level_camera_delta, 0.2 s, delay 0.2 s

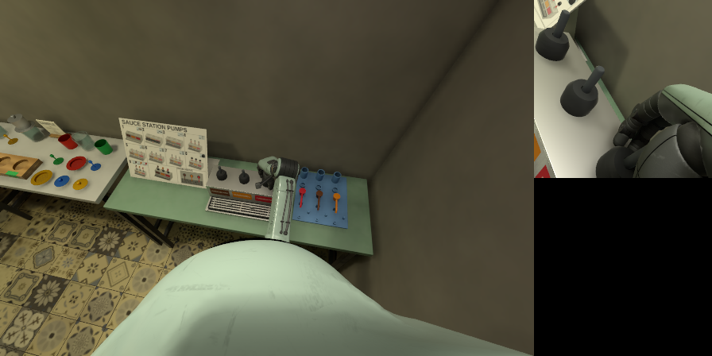R 1 807 532, 1 100 1, -38 0 93, 51, tips 19 21 149, 31 91 150, 8 91 150, -13 48 80. Base. Head -8 56. Camera 945, 0 83 56, 100 0 0

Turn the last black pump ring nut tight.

R500500500499433501501t500500500i500500500m500500500r500500500 B500500500
